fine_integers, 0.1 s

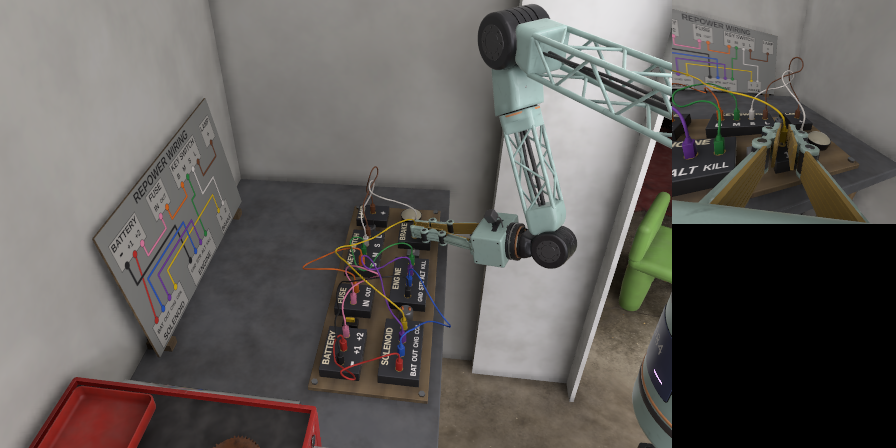R 572 -475 70, 90 -37 -22, -38 -92 0, 13. Base. Camera 528 738 1027, 17 -77 -61, -98 -18 -6
57218,-47521,6991,22367,-4442,17917,1338,0,0,0

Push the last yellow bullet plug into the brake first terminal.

57219,-47521,6291,22417,-4464,17850,0,12,3,3
